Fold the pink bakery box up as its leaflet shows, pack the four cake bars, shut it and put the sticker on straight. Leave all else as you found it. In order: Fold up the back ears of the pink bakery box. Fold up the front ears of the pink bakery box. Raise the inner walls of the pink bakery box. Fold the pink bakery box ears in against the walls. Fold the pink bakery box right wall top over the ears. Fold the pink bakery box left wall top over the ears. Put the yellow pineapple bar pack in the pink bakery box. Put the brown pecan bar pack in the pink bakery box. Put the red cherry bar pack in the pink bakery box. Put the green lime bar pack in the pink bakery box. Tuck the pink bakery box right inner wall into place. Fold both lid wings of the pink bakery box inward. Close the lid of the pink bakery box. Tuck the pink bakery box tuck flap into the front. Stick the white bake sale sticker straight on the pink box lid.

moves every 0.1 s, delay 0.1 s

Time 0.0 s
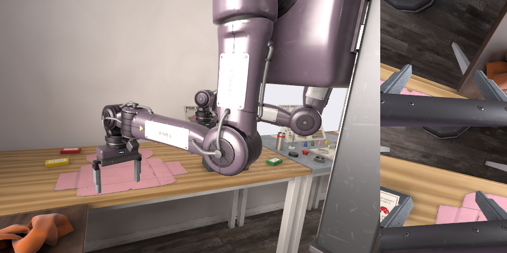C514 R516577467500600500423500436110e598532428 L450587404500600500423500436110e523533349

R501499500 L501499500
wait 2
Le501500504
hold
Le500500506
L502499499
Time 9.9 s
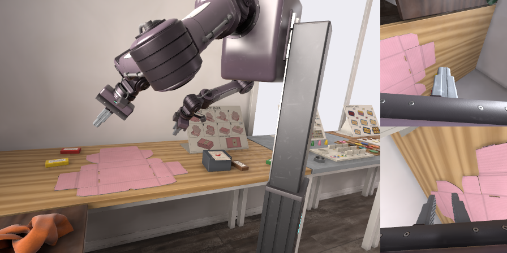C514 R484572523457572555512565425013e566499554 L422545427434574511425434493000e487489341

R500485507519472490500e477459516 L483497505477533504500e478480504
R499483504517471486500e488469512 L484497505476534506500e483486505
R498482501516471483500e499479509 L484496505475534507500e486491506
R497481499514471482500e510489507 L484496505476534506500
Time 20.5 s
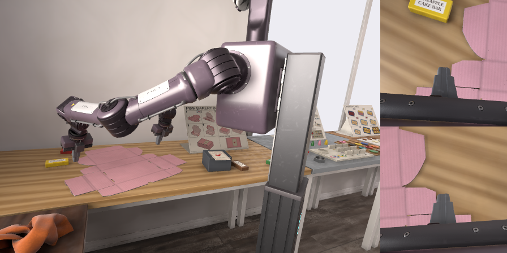C514 R459600548472591531574500567000e539503554 L379600475471591531574500568000e454532400

R503527496 L505526499501501500500
R500522497500501501500 L504522501
R500517498 L504517501
R501512498 L503511501
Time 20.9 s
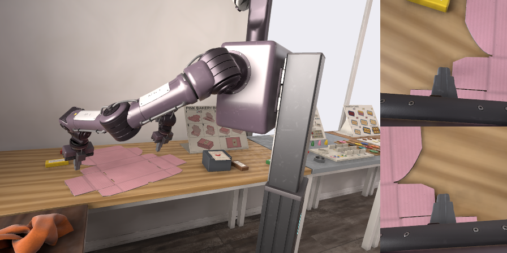C514 R459611546472591531574500567000e537509552 L381611475472591532574499567000e455535401

R501507499 L503506501
R502505500 L503505500
R501503500
R501502500
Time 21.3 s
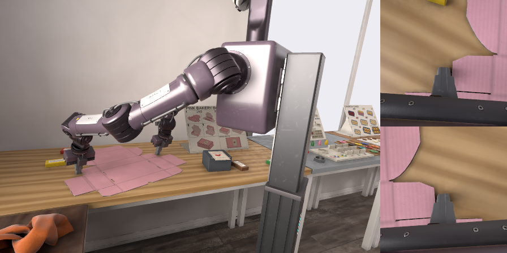C514 R459614546472591531574500567000e537511551 L381614475471590532574500567000e456536402

L502501499499500500500
hold
L502501500
R500501499 L503500501
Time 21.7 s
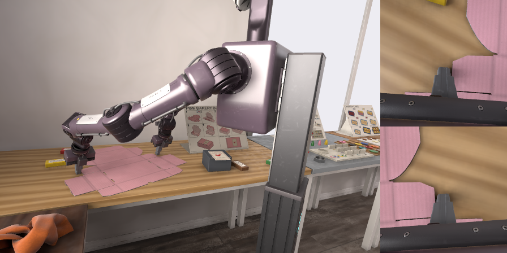C514 R459614546472591531574500567000e537511551 L381614475471590532574500567000e456536402

R498500498 L505499502
R496500496 L506499504
R496499495 L506499504
R498495496 L505495502e502503504
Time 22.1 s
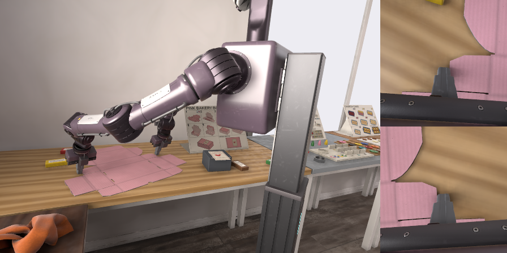C514 R458614545472591532575500567000e536511550 L383614477471591531574500567000e456536402

R498491497 L504491502e501501502
R498487497 L505487503
R497485496 L506484504
R496483495e495490498 L507483505
